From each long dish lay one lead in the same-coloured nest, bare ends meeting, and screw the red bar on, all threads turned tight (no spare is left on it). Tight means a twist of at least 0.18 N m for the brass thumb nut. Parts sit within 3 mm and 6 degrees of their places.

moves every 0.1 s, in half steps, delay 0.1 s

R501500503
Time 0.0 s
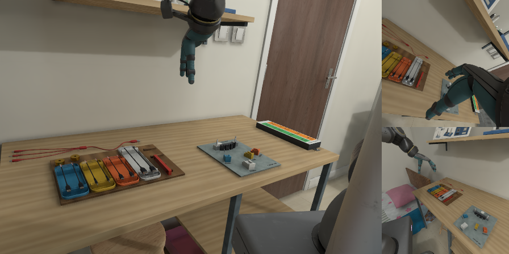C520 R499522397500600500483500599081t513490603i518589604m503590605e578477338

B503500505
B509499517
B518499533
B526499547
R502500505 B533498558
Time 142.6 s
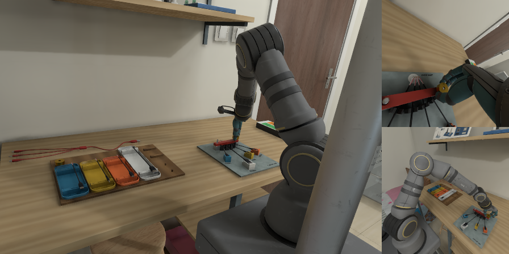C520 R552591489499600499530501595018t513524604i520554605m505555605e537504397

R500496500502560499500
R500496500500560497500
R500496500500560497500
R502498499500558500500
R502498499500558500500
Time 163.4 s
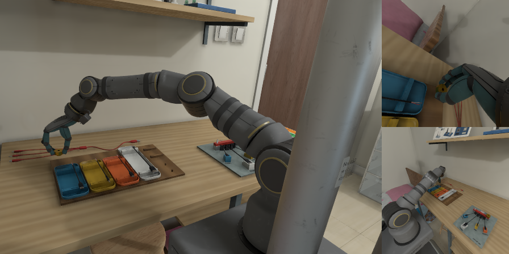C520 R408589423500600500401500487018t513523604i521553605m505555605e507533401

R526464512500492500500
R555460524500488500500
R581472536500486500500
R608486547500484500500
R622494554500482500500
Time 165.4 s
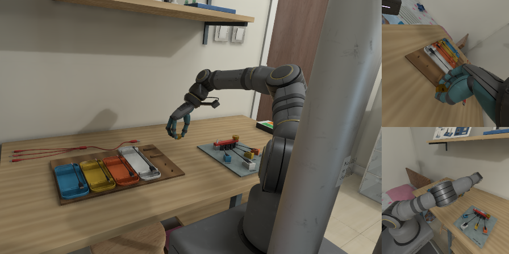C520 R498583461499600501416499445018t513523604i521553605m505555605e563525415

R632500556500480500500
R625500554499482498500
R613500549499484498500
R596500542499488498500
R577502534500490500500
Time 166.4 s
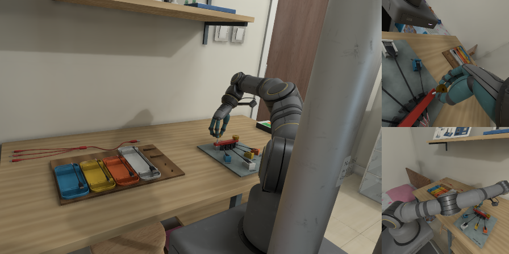C520 R533585475499600500427499431018t512523604i521552605m505555605e565537419

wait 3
Rt501511497i498495498m501494498
hold
hold
R498500501497500500500
R498500501494500500500
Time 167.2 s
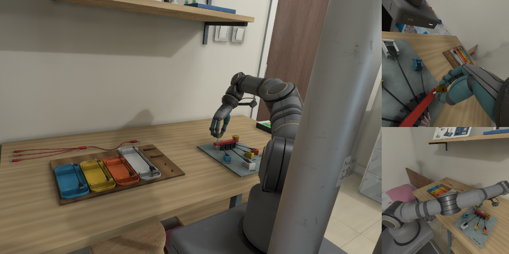C520 R533585475499600500427499431018t512523604i520552605m506555605e565537419

R498504501493500501500
R498508501
R500512500
R499514498
R500516500
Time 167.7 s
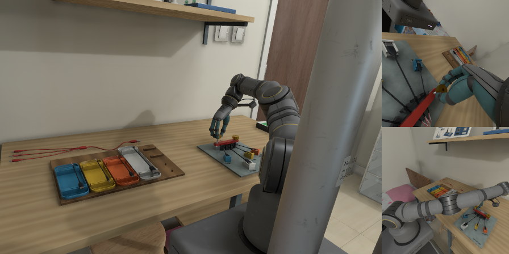C520 R533586476498600497427497431019t512523604i520552605m506555605e562540420

R500514500
R500514500
R500510500
hold
hold
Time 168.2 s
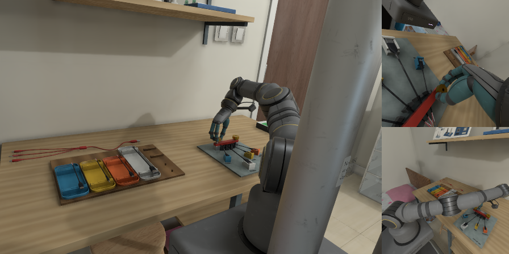C520 R533589476498600497427497431019t512523604i519552605m506555605e563541420

Rt502510498i500496499m499494498
Rt501504499i500498500m500497499
Rt500499500i500501500m500501500
hold
Rt500498500i499502500m500502500
Rt500498500i500502500m500502500
Rt500496500i500504500m500504500
Rt500495500i500507500m500505500
R500500500t500497500i500506500
hold
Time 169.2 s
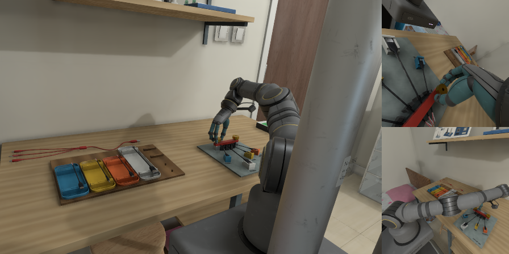C520 R533589476498600497427497431028t513518604i520558605m506560605e563541420

Rm499501500
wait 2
R498500501502500499500
R497502503506500498500
hold
R497500503
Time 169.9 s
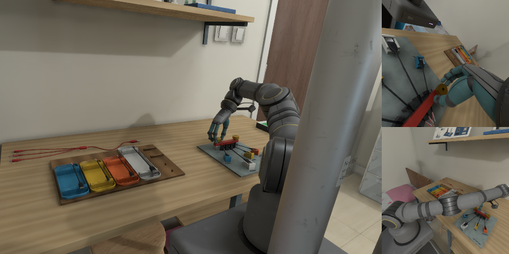C520 R533590476499600498427498431033t512516604i520562605m505563605e563540420

R498500501502500499500
hold
hold
R500500500500502500500t500501500i500499500m500499500
R502500499502504499500t500505500i500495500m500495500
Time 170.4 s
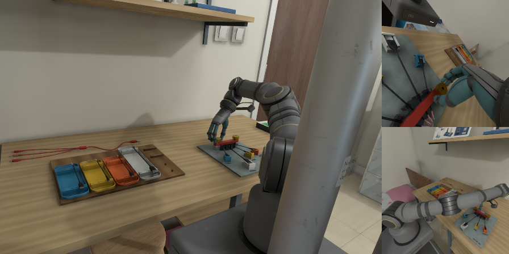C520 R533590476500600500427500431033t512517604i520562605m505562605e563540420

R503500500502508499500
R503500500500512500500t500505500i500495500m500495500
R500500500500520500500t500504500i500495500m500495500e529492491
R500498500500530500500t500504500i500497500m500495500
R500498500500552500500t501500500i500499500m500499500
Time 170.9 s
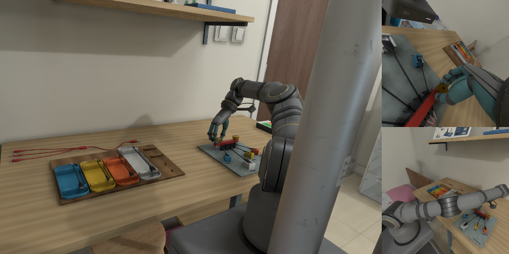C520 R533590476500600500422500438022t512522604i520556606m505557606e566538419

R501498502501576502500t501504499i500498499m500498499
R501498502501606502500t501508498i499496499m500496498
R500498500501628502500t501510497i499494498m500495498
R499498498501642502500
R500500497500646503500t502510498i499493499m500496499
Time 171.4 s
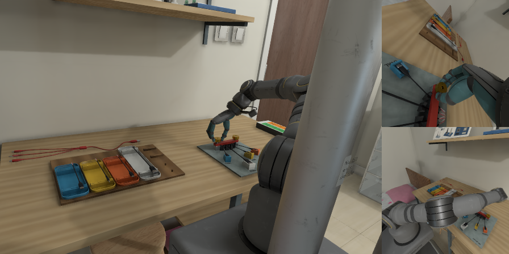C520 R533590477501600501400501495019t512523604i520556605m505554605e580528410

R500500497500642503500i499494499m500497499
R500500497500634503500t503511497
R500500497501618502500
R499500498501600502500
R500500500501584502500
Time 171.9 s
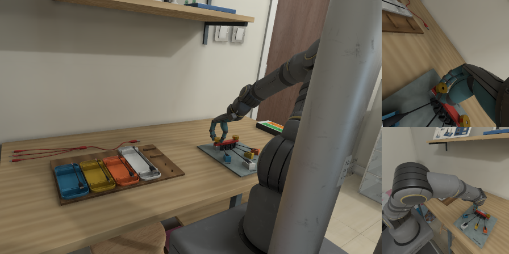C520 R533590476501600500442501581019t511523604i520555606m505554605e571503393

R500500500501572502500
R498498501502564499500t505510498i499494498
R497498500502558499500
R497498500500556500500
R497498500500554500500
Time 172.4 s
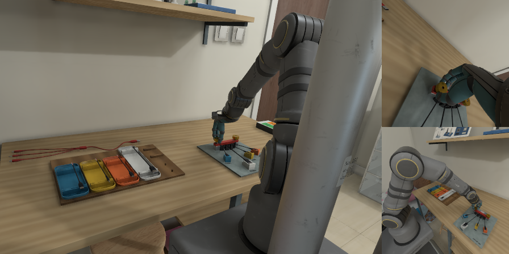C520 R533590476500600500480500598019t512524604i520555605m505554605e554497389

R497498503500544500500
R497498503500534497500
R497498503500524497500
R497498503500520497500
R497498503500520497500
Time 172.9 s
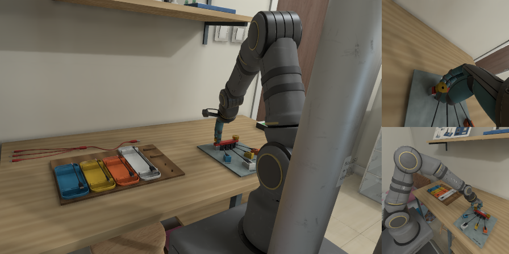C520 R533590476499600500508500600019t512524604i520556605m505554605e540497387

R497498503500522497500
R497500503499536498500
R497500503500554500500
R497498503500578500500e417534495
R497498503500598497500
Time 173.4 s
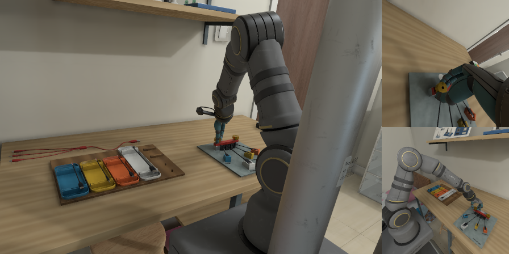C520 R533590476499600500532501595019t512523604i520555605m505554605e531498386

R497498503500618497500
R497496503502632496500
R497498503502638496500
R497498503500640497500
R497498503499642498500
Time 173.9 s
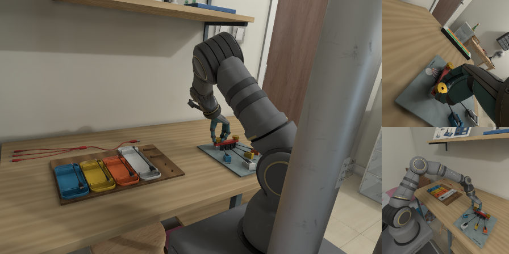C520 R533590476499600500592500539019t512522604i520554605m505553604e514510390

R497498503500644500500t505512497m500499500
R497500503499642498500
R498500501497634500500
R500500500497596500500
Rt507511497m500496498
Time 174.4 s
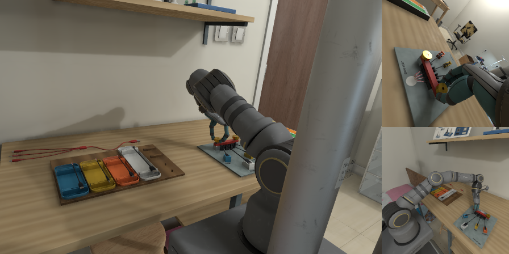C520 R533590476500600502584501446019t511523604i520555605m505555605e517532409

hold
hold
hold
hold
R501500502500500500500
hold
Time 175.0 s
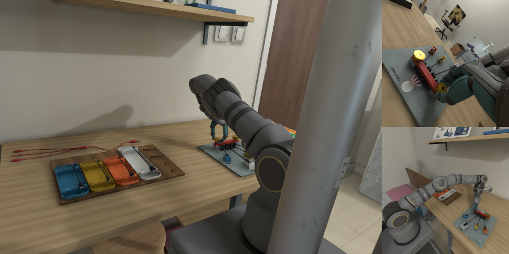C520 R533590476500600501574501433019t513523604i520555605m505554605e522537414

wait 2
R501500502498494501500t503507499i500496499m500498500
R501500502497488500500t500501500i500499500m500499500
R501500502497466500500t500499500i500501500m500501500
R501500502499442498500t500499500i500502500m500502500
R498498501500408500500t501498500i500503500m500503500
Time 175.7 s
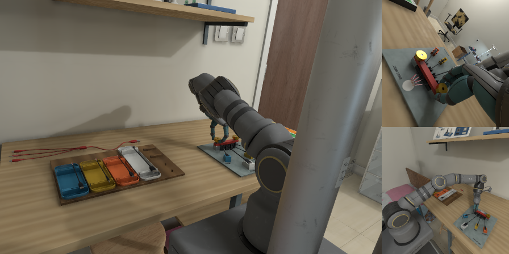C520 R533590476500600501580500441022t512521605i520556605m505555605e521536413

R499498498500382500500t501498500i500503500
R499498498499364498500t500497500i500503500m500503500
R497498497499356498500
R497500497500352497500
R497500497500350497500
